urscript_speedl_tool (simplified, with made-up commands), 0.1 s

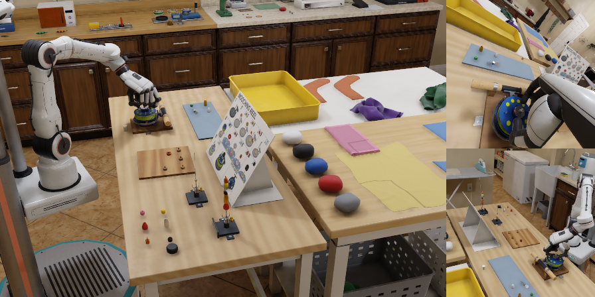R -379 910 2067, 0 100 0, 96 0 -27, 26, tips 24 33 155, 24 97 157, 9 62 98, -14 58 85, -32 58 77. Base. Camera 999, -1 48 88, 100 2 0

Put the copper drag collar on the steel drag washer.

speedl(in_tool([0.000, 0.000, 0.000, 0.00, 0.00, 0.00]), a=5)
rq_move(207)
set_thumb([0.000, 0.000, 0.000])
set_index([0.000, 0.000, 0.000])
set_middle([0.000, 0.000, 0.000])
set_ring([0.000, 0.000, 0.011])
set_little([0.000, 0.000, 0.000])
set_base([0.000, 0.000, 0.00])
